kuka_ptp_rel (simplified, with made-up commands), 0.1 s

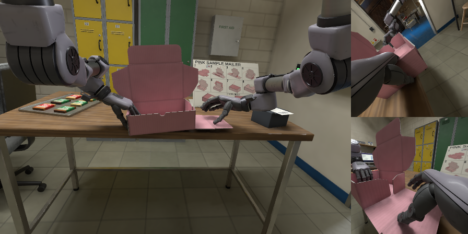R joints 3 22 75 96 -60 -53, 454 -219 858, 2 71 -70, 84 37 39, 79, tips 15 0 124, 25 94 126, 5 95 125, -15 94 121, -39 97 106. L joints 7 -1 82 47 -88 -92, 408 123 814, 2 -19 -98, 0 98 -19, 10, tips 16 -50 124, 23 -74 125, 5 -76 125, -13 -72 121, -34 -77 109. Torso joints 585. Base. Camera -268 18 1097, 94 -12 -33, -10 -99 6

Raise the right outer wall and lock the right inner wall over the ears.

R: PTP_REL {A1 -4.02, A2 1.71, A3 2.05, A4 6.85, A5 1.72, A6 -9.67}
R: GRIP(70.6)
R: SET_index({index_x -0.3, index_y -1.7, index_z 0.0})
R: SET_middle({middle_x 0.0, middle_y -3.0, middle_z 0.0})
R: SET_ring({ring_x 0.3, ring_y -3.3, ring_z 0.0})
R: SET_little({little_x 0.3, little_y -3.4, little_z 0.7})
L: GRIP(0.0)
